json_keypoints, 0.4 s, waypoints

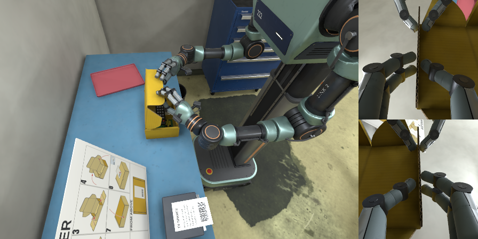R 467 -37 197, 61 79 7, -13 1 99, 6, tips 0 -12 145, 12 12 147, -12 11 147. L 468 52 199, 60 -79 7, 12 1 -99, 5, tips 0 12 145, 12 -11 146, -12 -9 147. Base. Camera 495 501 662, -13 -58 -81, -99 14 6
{"right": {"points": [394.1, -131.8, 188.4, 469.0, -37.2, 183.8, 465.7, -37.0, 209.9], "thumb": [0.0, -12.1, 145.2], "index": [11.5, 11.9, 147.1], "middle": [-11.5, 10.7, 146.9]}, "left": {"points": [395.5, 147.6, 190.5, 469.6, 52.4, 186.2, 466.5, 52.2, 211.3], "thumb": [0.0, 12.2, 144.7], "index": [11.5, -11.1, 145.8], "middle": [-11.5, -9.4, 146.7]}, "base": [0.0, 0.0, 0.000]}

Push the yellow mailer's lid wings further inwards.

{"right": {"points": [380.2, -163.4, 240.1, 440.1, -69.2, 179.5, 461.0, -67.4, 259.8], "thumb": [0.0, -39.8, 145.3], "index": [11.5, 39.7, 146.5], "middle": [-11.5, 40.6, 146.2]}, "left": {"points": [381.2, 178.1, 240.5, 440.6, 83.1, 181.4, 461.0, 81.6, 260.1], "thumb": [0.0, 39.8, 145.7], "index": [11.5, -38.3, 146.4], "middle": [-11.5, -37.8, 146.4]}}
